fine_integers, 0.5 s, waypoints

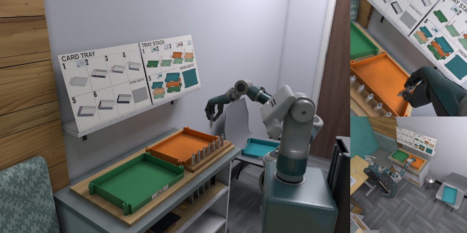R 353 -641 1007, 19 -4 -98, 96 -18 20, 8, tips 16 34 124, 21 58 125, 4 58 126, -13 52 121, -27 54 109. Base. Camera 162 766 1566, 24 -90 -36, -97 -26 0
35297,-64050,100733,22944,19020,1806,838,1572,3434,12404,2111,5786,12478,402,5759,12590,-1258,5210,12123,-2717,5401,10906,0,0,0

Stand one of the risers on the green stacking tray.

43559,-54077,99649,22790,19348,1849,0,1469,4062,12204,2065,5503,12404,427,5366,12393,-1259,5204,12124,-2720,5395,10907,-9,-20,0
